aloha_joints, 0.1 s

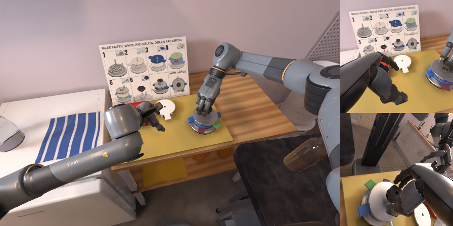R joints 75 50 -93 51 -45 91 51, 564 -206 120, -2 0 -100, -73 68 1, 58, tips 17 9 123, 27 84 125, 6 84 125, -13 40 67. L joints 29 45 -56 132 14 -76 105, 489 5 154, 7 -51 -86, -96 -26 8, 42, tips 17 -6 124, 27 -86 125, 6 -44 75, -13 -40 66. Torso joints 726. Base. Head -5 50. Camera 127 -7 626, 64 -6 -77, -9 -100 0
[0.513, 0.785, -0.982, 2.295, 0.249, -1.334, 1.832, 0.44, 0.017, -0.006, 0.124, 0.027, -0.086, 0.125, 0.006, -0.044, 0.075, -0.013, -0.040, 0.066, 1.302, 0.873, -1.625, 0.898, -0.794, 1.595, 0.890, 0.60, 0.017, 0.009, 0.123, 0.027, 0.084, 0.125, 0.006, 0.084, 0.125, -0.013, 0.040, 0.067, 0.726, 0.000, 0.000, 0.000, -0.088, 0.873]

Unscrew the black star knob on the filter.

[0.513, 0.785, -0.982, 2.296, 0.248, -1.334, 1.832, 0.44, 0.017, -0.006, 0.124, 0.027, -0.086, 0.124, 0.006, -0.044, 0.075, -0.013, -0.040, 0.066, 1.227, 1.060, -1.558, 1.141, -0.725, 1.281, 1.281, 0.60, 0.017, 0.010, 0.123, 0.027, 0.084, 0.125, 0.006, 0.084, 0.125, -0.013, 0.041, 0.067, 0.726, 0.000, 0.000, 0.000, -0.087, 0.871]
